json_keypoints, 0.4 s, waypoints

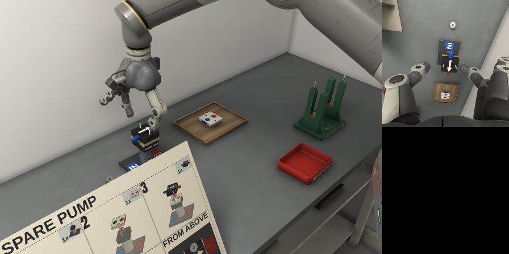R 721 -185 185, 1 0 -100, 90 -44 1, 72, tips 0 -49 176, 30 120 161, 0 46 178, -30 125 157. Base. Camera 346 670 803, 22 -79 -57, -96 -29 3
{"arm": {"points": [720.2, -184.1, 305.5, 679.7, -164.4, 185.1, 762.1, -204.9, 185.8], "thumb": [0.0, -48.7, 175.7], "index": [30.3, 120.4, 160.8], "middle": [0.0, 46.4, 178.3], "ring": [-30.3, 124.6, 157.1]}, "base": [0.0, 0.0, 0.000]}

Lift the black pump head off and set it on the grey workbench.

{"arm": {"points": [724.5, -214.5, 296.4, 684.6, -191.8, 176.3, 764.5, -237.7, 176.5], "thumb": [0.0, -48.7, 176.0], "index": [30.3, 125.3, 156.5], "middle": [0.0, 46.8, 178.3], "ring": [-30.3, 124.5, 157.2]}, "base": [0.1, 0.0, 0.000]}
